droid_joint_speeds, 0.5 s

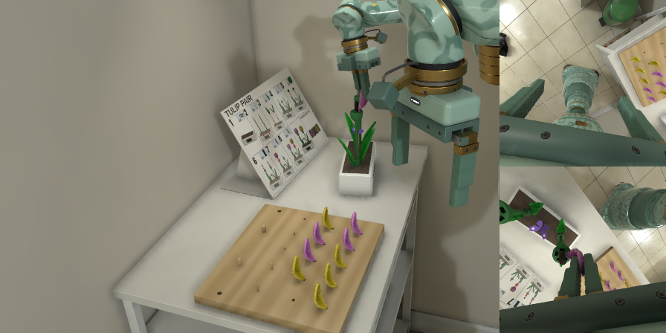R joints 82 122 -82 99 -116 120 99, 140 -616 301, -8 21 -98, -31 92 22, 7. L joints 130 17 -107 83 162 -110 97, 445 64 471, 0 0 -100, 0 -100 0, 110. Torso joints 449. Base. Camera 826 552 817, -25 -85 -47, -94 33 -10

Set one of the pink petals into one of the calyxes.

[0.03, 0.00, -0.07, 0.00, 0.01, -0.06, 0.03, 0.96, 0.00, 0.00, 0.00, 0.00, 0.00, 0.00, 0.00, 0.00, 0.000, 0.000, 0.000, 0.000]
